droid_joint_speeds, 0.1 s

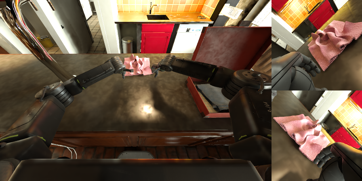R joints 83 38 -95 86 54 -49 49, 644 -138 78, 7 1 -100, 97 25 7, 34, tips 12 16 104, 17 62 105, 3 63 105, -10 63 102, -23 65 92. L joints 66 27 -71 88 34 -74 60, 632 87 77, 7 0 -100, -100 0 -7, 34, tips 13 -16 104, 18 -62 105, 3 -63 105, -11 -63 102, -24 -65 92. Torso joints 834. Base. Head 0 52. Camera 131 0 537, 61 0 -79, 0 -100 0

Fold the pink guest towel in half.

[-0.03, -0.20, 0.03, -0.44, 0.21, 0.14, -0.33, 0.57, 0.000, 0.000, 0.000, 0.000, 0.000, 0.000, 0.000, 0.000, 0.000, 0.000, 0.000, 0.000, 0.000, 0.000, 0.000, 0.04, -0.18, 0.01, -0.40, 0.02, 0.14, -0.12, 0.58, 0.000, 0.000, 0.000, 0.000, 0.000, 0.000, 0.000, 0.000, 0.000, 0.000, 0.000, 0.000, 0.000, 0.000, 0.000, 0.000, 0.000, 0.000, 0.00, 0.00, 0.00]
